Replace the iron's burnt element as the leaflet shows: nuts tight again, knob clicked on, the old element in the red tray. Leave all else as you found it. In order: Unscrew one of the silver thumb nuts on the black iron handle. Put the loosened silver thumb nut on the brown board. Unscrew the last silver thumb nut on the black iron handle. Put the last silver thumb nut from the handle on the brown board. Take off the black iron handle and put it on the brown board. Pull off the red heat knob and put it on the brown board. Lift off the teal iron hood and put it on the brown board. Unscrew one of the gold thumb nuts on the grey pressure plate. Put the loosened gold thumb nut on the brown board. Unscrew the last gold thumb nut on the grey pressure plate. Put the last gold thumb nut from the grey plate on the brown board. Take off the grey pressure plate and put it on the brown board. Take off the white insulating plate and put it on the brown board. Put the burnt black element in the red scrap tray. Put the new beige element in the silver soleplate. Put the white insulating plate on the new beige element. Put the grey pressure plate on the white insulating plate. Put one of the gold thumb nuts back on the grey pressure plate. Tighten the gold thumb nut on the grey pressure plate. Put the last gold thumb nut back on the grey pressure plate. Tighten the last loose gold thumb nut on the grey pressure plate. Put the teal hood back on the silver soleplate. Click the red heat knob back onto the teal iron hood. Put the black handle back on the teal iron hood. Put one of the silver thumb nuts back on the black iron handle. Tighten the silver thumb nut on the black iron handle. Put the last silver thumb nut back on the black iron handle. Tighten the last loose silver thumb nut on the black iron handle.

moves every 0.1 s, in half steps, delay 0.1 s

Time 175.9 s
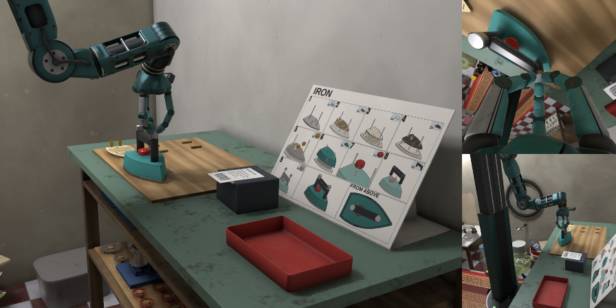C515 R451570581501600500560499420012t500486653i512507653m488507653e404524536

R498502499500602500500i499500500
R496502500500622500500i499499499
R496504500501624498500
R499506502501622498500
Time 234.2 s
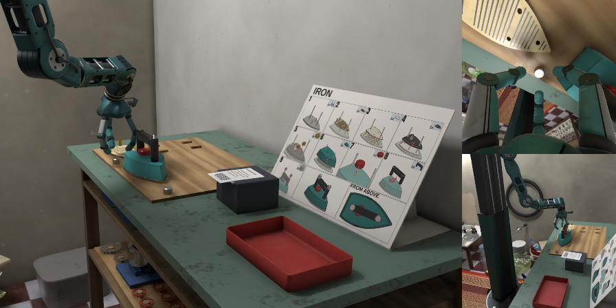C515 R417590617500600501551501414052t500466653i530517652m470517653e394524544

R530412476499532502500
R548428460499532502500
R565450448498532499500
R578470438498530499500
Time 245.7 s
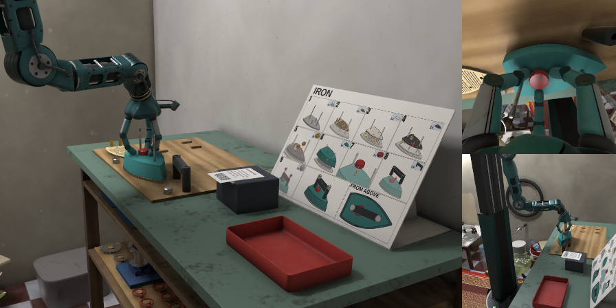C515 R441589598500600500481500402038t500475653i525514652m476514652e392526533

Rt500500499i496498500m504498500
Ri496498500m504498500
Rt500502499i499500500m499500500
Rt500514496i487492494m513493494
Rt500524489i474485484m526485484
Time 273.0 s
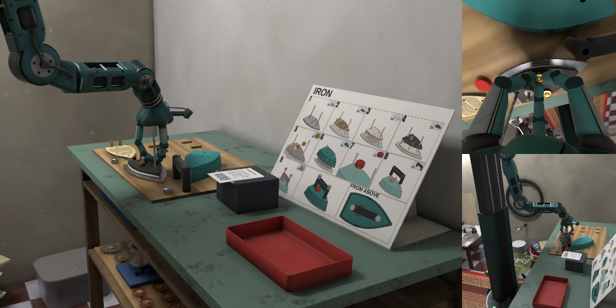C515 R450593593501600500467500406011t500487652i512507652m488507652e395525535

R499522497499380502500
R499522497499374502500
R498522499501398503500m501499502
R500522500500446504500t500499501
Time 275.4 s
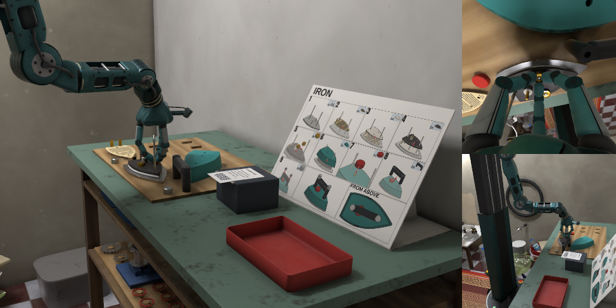C515 R450593593501600500475500403010t500487653i512507652m489507652e396525535

R499524497499376502500m499501502
R499522497501378503500
R499512497500412504500
R501502498500458504500t500500501
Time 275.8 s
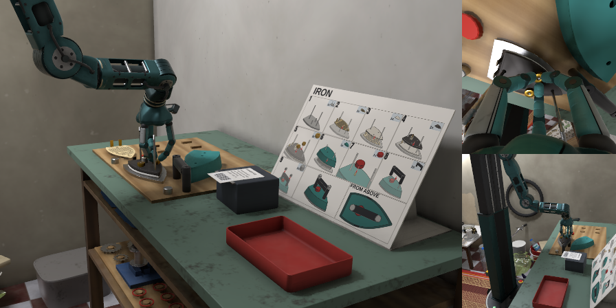C515 R450593593502600500554499416011t500486652i512507652m489507651e407522542

R500502500501528503500m498501502
R500502500502586501500i501501501
R495504498500618500500
R494504499500624500500i500500499m500500499
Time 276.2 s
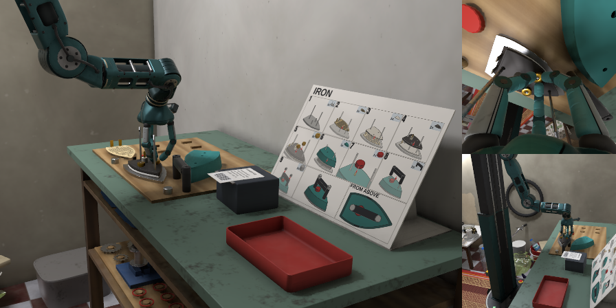C515 R451593593500600499545499410012t500486653i512507653m488507653e405523540

R497504503503614499500i500500499
R500506504503604499500
R501512503503584499500
R501520503503556499500
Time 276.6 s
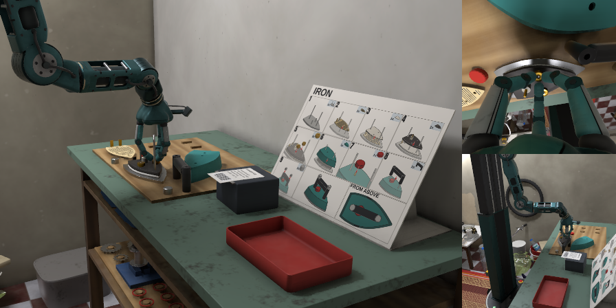C515 R450592593500600499465499406012t500486653i512507652m488507652e395526534

R498524499500514500500
R498522499498462499500
R498522499497426501500m500500501
R499522497499404502500i499500501
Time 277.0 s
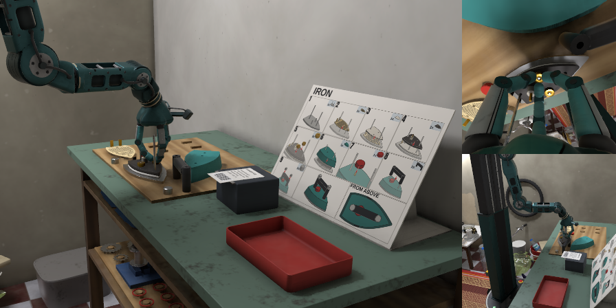C515 R450593593501600500453501412011t500486653i512507652m488507651e394526534

R499522497499390502500m500500502
R499522497499378502500
R500522500499372502500t500501500
R500516500501394503500
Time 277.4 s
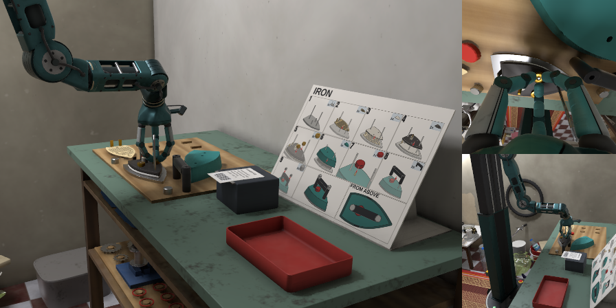C515 R450593593501600500525499403011t500486653i512507652m488507652e402524539

R500506500500432504500
R500502500500492504500
R500502500499560502500t500500499
R498502499500606500500
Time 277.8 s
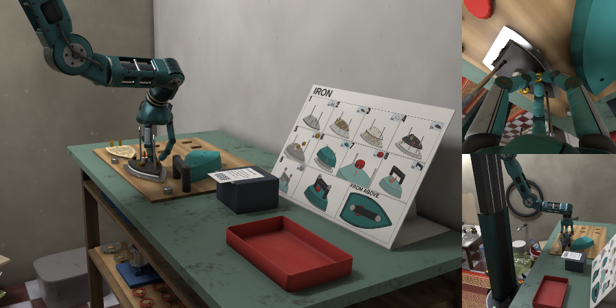C515 R450593593500600499566499425011t500487653i512507653m488507653e409521543

R495504498503624499500
R496504500503620499500
R499506502503610499500m500500499
R500506504503598499500
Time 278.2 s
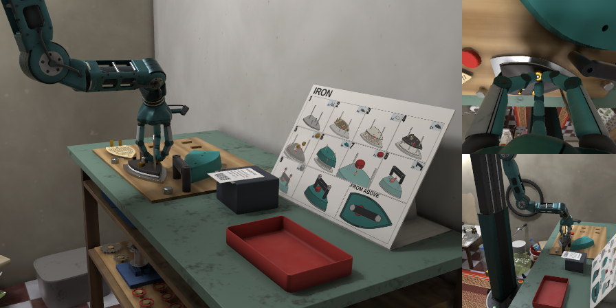C515 R450592593500600499492499400011t500486652i512507653m488507653e397525536

R501516503501570498500t500500501
R499526502501538498500
R498524499500486500500
R498524499499440502500
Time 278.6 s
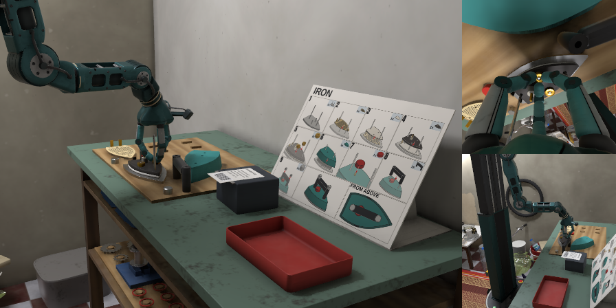C515 R450593593500600500444500417011t500487652i512507653m488507652e393526534

R498524499497414501500m500500501
R498524499497396501500
R498524499499384502500m500500502
R499524497500376504500t500499500
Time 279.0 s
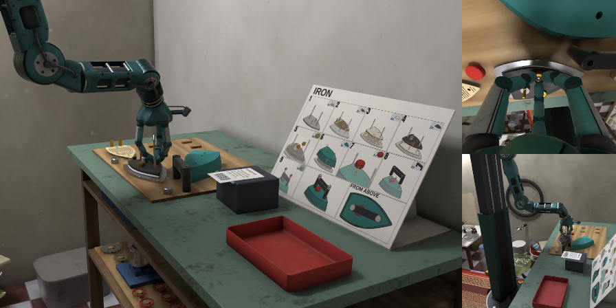C515 R450593593501600499504499400011t500487653i512507652m488507651e400524538

R498522499500378504500
R500512500501410503500
R500502500501458503500
R500502500501528503500m499501502
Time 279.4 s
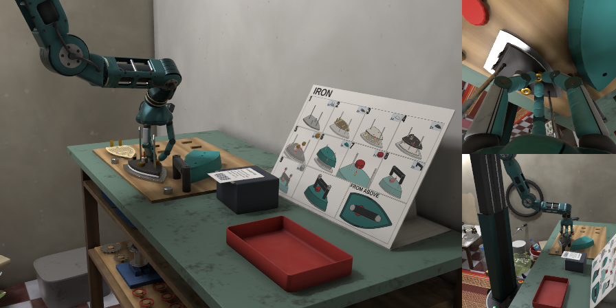C515 R450593593501600500565499424011t500486652i512507653m489506652e409521543

R500504500499588502500i500500499
R495504498500618500500m499500500
R494504499503622499500
R497504501503614499500
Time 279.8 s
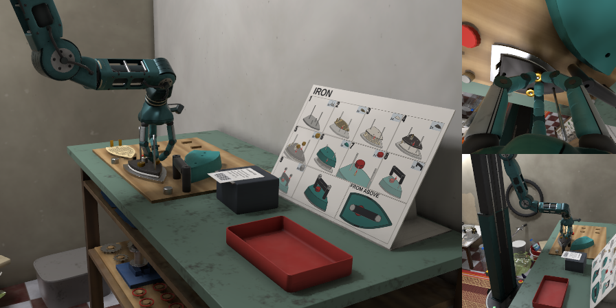C515 R450592593500600499513499401011t500486652i512507652m488507653e399525537

R499506502503604499500m500500499
R500512504503584499500
R500522504501556498500
R499524502500514500500
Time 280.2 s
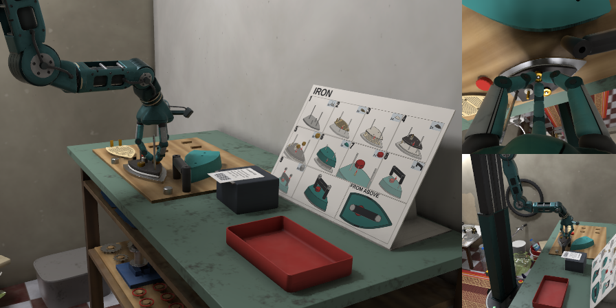C515 R450593593500600500453500412011t500486652i512507652m488507653e393526534

R498522499500464500500i500500501
R499522497499426502500
R500522500499432502500t500501500
R500522500499464502500
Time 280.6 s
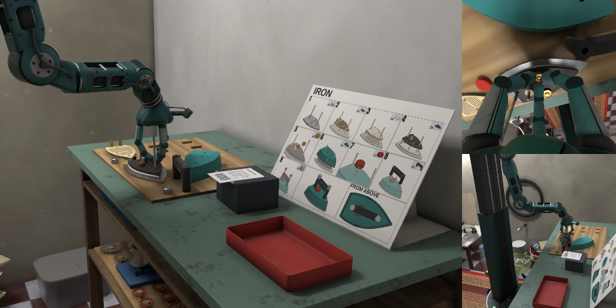C515 R450593593501600500466501406011t500486652i512507652m488507651e395525535

Rm500500502
hold
Ri500500502
R498522499499468502500
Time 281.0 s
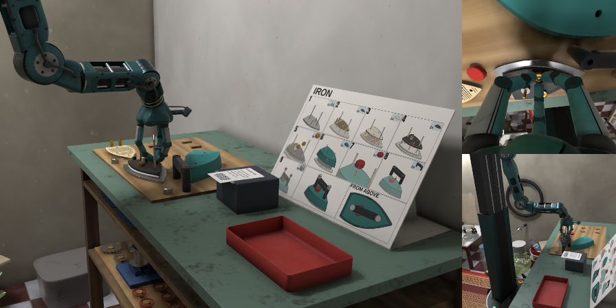C515 R450593593501600500481500402011t500486653i512507652m488507652e396525535

R498524499499422502500
R499524497499390502500m500500502
R499524497499376502500
R498518499499394502500
